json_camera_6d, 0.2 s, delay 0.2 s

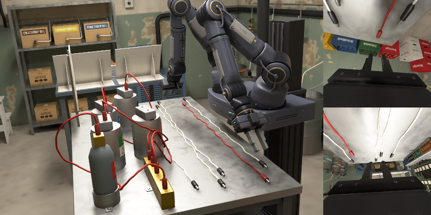R 35 -78 1939, -20 52 83, -94 15 -31, 25. L 340 137 1219, 32 87 -37, 91 -17 38, 25. Base. Camera 1447, -7 -95 -31
{"right": {"position": [0.035, -0.078, 1.939], "rotation": [0.288, 0.842, -0.456, -0.938, 0.151, -0.313], "gripper": 0.025}, "left": {"position": [0.340, 0.137, 1.219], "rotation": [-0.269, 0.461, 0.846, 0.908, -0.170, 0.382], "gripper": 0.025}, "base": [0.000, 0.000, 0.000]}

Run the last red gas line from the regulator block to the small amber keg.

{"right": {"position": [0.033, -0.073, 1.953], "rotation": [0.311, 0.856, -0.414, -0.928, 0.178, -0.328], "gripper": 0.025}, "left": {"position": [0.344, 0.145, 1.215], "rotation": [-0.230, 0.485, 0.844, 0.917, -0.182, 0.354], "gripper": 0.025}, "base": [0.000, 0.000, 0.000]}
